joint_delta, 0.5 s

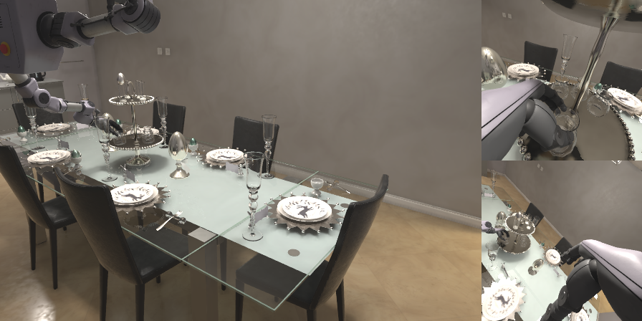R joints 62 98 134 -66 103 -135, 216 -313 809, 0 0 -100, 100 0 0, 96, tips 15 -12 123, 26 105 124, 5 106 125, -16 106 122, -40 102 103. L joints 24 -3 52 44 -32 1, 625 111 203, 17 -70 -69, -97 -23 0, 37, tips 15 -20 124, 23 -72 125, 5 -73 125, -12 -43 55, -28 -40 51. Torso joints 786. Base. Camera -1013 -1297 791, 87 34 -35, 36 -93 0

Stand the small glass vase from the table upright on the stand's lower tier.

L500499498500502498486t501489498i500505499m500506498r500500500l500501500
